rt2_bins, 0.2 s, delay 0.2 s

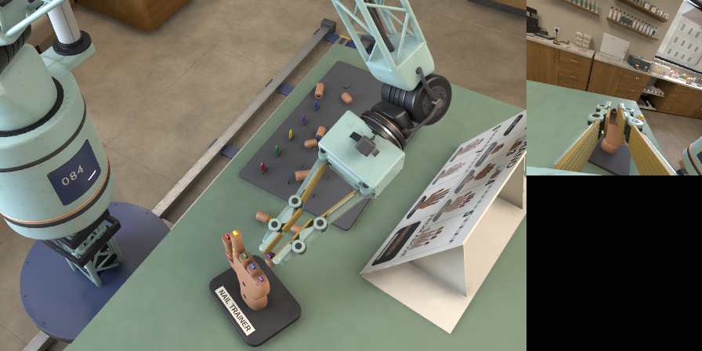R 704 -25 199, -24 -89 -38, -97 18 19, 15. Base. Camera 972 -414 968, -37 51 -78, 84 55 -5

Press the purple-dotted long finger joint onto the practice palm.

0 128 126 126 122 128 127 244 128 128 128
